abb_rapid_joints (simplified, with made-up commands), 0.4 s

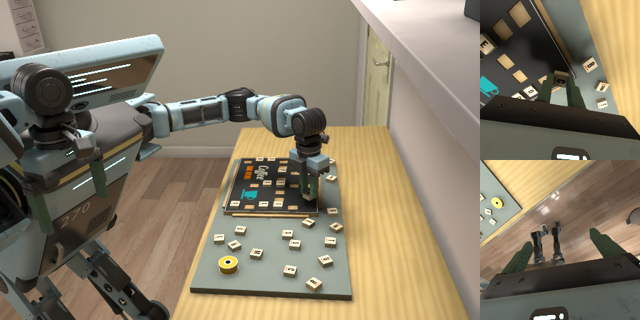R joints 163 50 -87 114 -50 109 -109, 367 -227 1136, 0 0 -100, 0 -100 0, 110. L joints 120 56 -84 88 89 -93 97, 565 373 879, 1 -2 -100, 91 -41 2, 26. Torso joints 337. Base. Camera 929 -628 1505, -45 78 -44, 88 47 -7
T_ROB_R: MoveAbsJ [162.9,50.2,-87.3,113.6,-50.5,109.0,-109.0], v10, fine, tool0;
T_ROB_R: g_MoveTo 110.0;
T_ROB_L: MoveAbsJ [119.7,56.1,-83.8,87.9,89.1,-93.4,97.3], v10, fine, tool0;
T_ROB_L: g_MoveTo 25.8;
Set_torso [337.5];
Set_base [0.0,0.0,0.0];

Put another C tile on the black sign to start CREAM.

T_ROB_R: MoveAbsJ [162.6,50.3,-87.5,113.9,-50.7,108.7,-109.1], v10, fine, tool0;
T_ROB_L: MoveAbsJ [118.5,67.5,-83.6,88.7,89.0,-92.7,121.9], v300, fine, tool0;
T_ROB_L: g_MoveTo 0.0;
Set_torso [339.8];
Set_base [0.0,-0.2,0.0];
